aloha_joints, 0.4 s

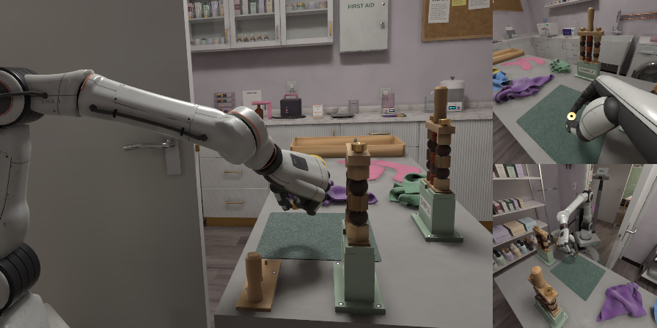R joints 45 7 100 39 54 -40, 618 -285 900, 37 48 -79, 81 -59 2, 8, tips 21 46 176, 23 86 178, 9 64 89, -14 60 79, -31 60 72. Torso joints 243. Base. Camera -71 -904 1187, 65 74 -20, 74 -67 -5
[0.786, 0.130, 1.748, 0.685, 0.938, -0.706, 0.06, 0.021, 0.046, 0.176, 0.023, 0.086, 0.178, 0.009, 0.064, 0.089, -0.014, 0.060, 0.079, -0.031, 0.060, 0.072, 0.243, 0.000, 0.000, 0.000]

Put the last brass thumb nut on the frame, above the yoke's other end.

[0.786, 0.134, 1.755, 0.694, 0.933, -0.715, 0.00, 0.022, 0.057, 0.173, 0.023, 0.076, 0.174, 0.009, 0.064, 0.089, -0.015, 0.060, 0.080, -0.031, 0.060, 0.072, 0.286, 0.000, 0.000, 0.000]
